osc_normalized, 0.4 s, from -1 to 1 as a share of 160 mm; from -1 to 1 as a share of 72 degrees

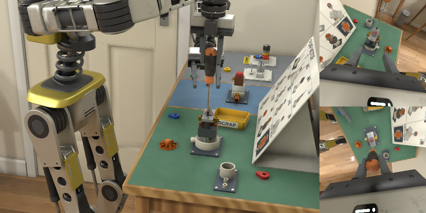R 497 -62 286, 0 -1 -100, 98 20 0, 32. L 443 65 156, 34 -71 -61, -90 -43 1, 60. Base. Camera 944 -1324 753, -39 82 -42, 90 43 1

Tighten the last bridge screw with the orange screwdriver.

[0.000, 0.000, 0.000, -0.002, -0.006, -0.185, 0.59, 0.000, 0.000, 0.000, 0.000, 0.000, 0.000, -0.09, 0.000, 0.000, 0.000]
